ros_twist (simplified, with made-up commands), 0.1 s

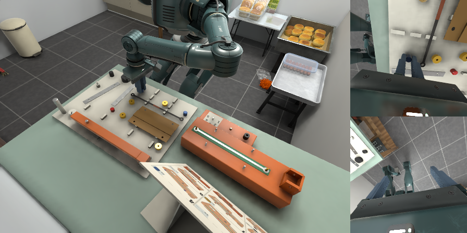R 357 -214 268, 0 0 -100, 0 -100 0, 110. L 390 208 28, 0 0 -100, 97 24 0, 15. Base. Camera 649 726 561, -41 -46 -79, -77 64 2

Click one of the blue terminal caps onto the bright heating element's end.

right_twist: {linear: {x: 0.000, y: 0.000, z: 0.000}, angular: {x: 0.00, y: 0.00, z: 0.00}}
right_gripper: {position: 0.110}
left_twist: {linear: {x: -0.017, y: 0.118, z: 0.117}, angular: {x: 0.00, y: 0.00, z: 0.48}}
left_gripper: {position: 0.000}
cmd_vel: {linear: {x: 0.000, y: 0.000}, angular: {z: 0.00}}
